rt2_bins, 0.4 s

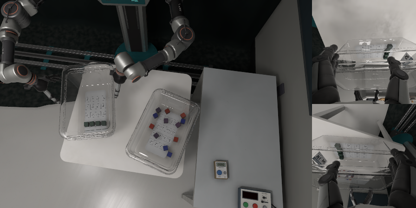R 666 -330 945, -5 37 -93, -96 -27 -5, 125, tips 0 -71 145, 23 71 146, 0 71 147, -23 74 145. L 618 -1 947, 4 -30 -95, 100 1 4, 123, tips 0 70 146, 23 -71 147, 0 -71 147, -23 -75 145. Base. Camera 1111 236 2010, -34 -1 -94, -4 100 0

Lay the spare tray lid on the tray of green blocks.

0 129 126 119 128 128 128 0 128 128 128 128 128 128 128 128 128 128 128 128 130 126 119 128 128 128 1 128 128 128 128 128 128 128 128 128 128 128 128 128 128 128
